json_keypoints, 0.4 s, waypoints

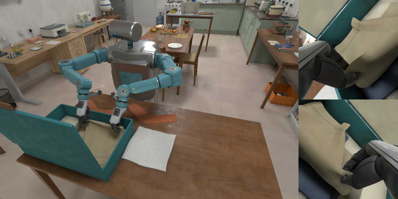R 602 -97 911, -9 -1 -100, 99 9 -9, 2, tips 11 38 124, 20 54 125, 3 57 125. L 600 111 911, -9 1 -100, -99 9 9, 0, tips 21 -41 123, 16 -58 125, 4 -55 124. Base. Camera 1148 495 1592, -75 -27 -60, -31 95 -2
{"right": {"points": [612.9, -95.6, 1030.8, 590.8, -97.7, 912.4, 612.5, -95.7, 910.3], "thumb": [11.1, 38.4, 124.1], "index": [20.1, 53.9, 125.0], "middle": [3.4, 56.5, 125.0]}, "left": {"points": [611.3, 108.9, 1030.8, 590.0, 111.5, 912.3, 610.4, 109.6, 910.4], "thumb": [20.9, -41.3, 123.0], "index": [16.0, -58.3, 124.7], "middle": [4.2, -55.4, 124.4]}, "base": [0.0, 0.0, 0.000]}

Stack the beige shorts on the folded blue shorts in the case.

{"right": {"points": [608.6, -94.9, 1002.6, 574.4, -98.4, 887.2, 593.9, -96.6, 883.1], "thumb": [18.7, 70.0, 108.9], "index": [19.6, 34.4, 115.6], "middle": [4.3, 46.3, 120.0]}, "left": {"points": [607.6, 108.4, 1001.2, 573.0, 112.3, 885.9, 592.5, 110.6, 881.7], "thumb": [19.4, -67.5, 109.8], "index": [19.6, -37.9, 115.9], "middle": [4.7, -47.4, 120.1]}, "base": [0.0, 0.2, 0.000]}
